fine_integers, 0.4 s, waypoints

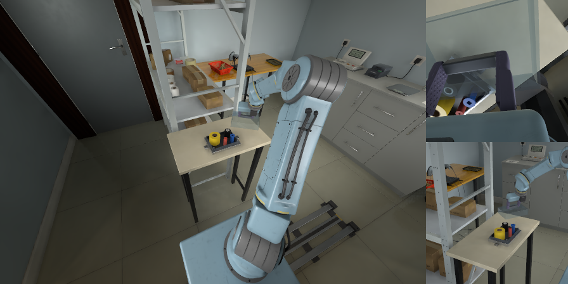R 550 -312 122, 28 -20 -94, -58 -81 0, 59. Camera 14 152 610, 64 -28 -71, -40 -92 0
55005,-31185,12203,28490,-9144,5028,5911

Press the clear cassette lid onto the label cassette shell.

54307,-22169,12663,30581,-2540,5359,4927
